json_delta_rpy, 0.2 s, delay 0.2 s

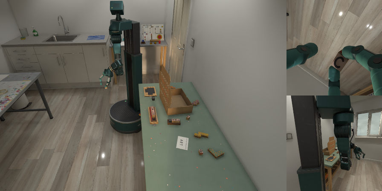R 383 264 104, 45 9 -89, -72 63 -30, 37, tips 0 -36 152, 20 11 156, -19 11 155. Base. Camera 932 1632 929, -49 -67 -55, -80 60 -1

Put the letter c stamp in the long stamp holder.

{"arm": {"grip": 0.15}, "base": {"forward": 65.2, "left": 3.1, "turn_left": 6.1}}
